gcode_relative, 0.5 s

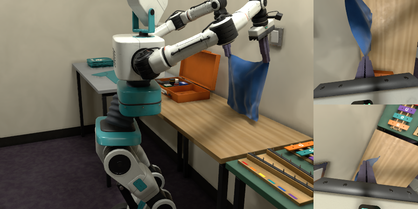R 608 -134 324, 31 11 -94, -82 -46 -32, 2. L 522 97 319, 27 5 -96, -93 -24 -27, 2. Base. Camera -155 -1478 576, 18 94 -30, 98 -19 -1

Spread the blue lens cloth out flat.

T1 G91 G1 X27.9 Y12.6 Z15.3 A5.0 B-2.1 C-15.2 S0.2
T2 G91 G1 X58.2 Y49.5 Z17.1 A2.5 B-6.3 C-2.9 S0.0
